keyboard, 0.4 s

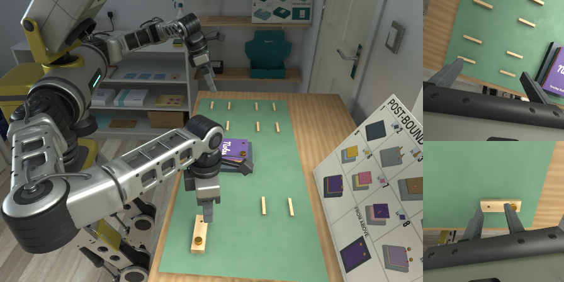R -20 532 476, 0 100 0, 14 0 -99, 40. L -5 458 1008, 34 94 2, 3 0 -100, 110. Base. Camera 615, -1 58 81, 100 2 0

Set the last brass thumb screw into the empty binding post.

R> a17 f20 s39 q19
